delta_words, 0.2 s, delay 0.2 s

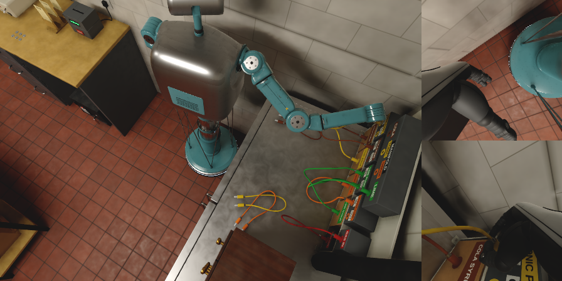R 695 1068 529, 31 93 -20, 54 0 84, 4, tips 18 31 106, 19 57 108, 6 44 74. L -261 1625 961, -27 66 -70, -12 -75 -65, 96, tips 15 12 123, 21 -106 124, 4 -106 125. Base. Camera 2282, -4 92 39, 100 5 0

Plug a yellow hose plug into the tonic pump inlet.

R close 4t500503499i501495498m500500499 Lm500500500 B500500500
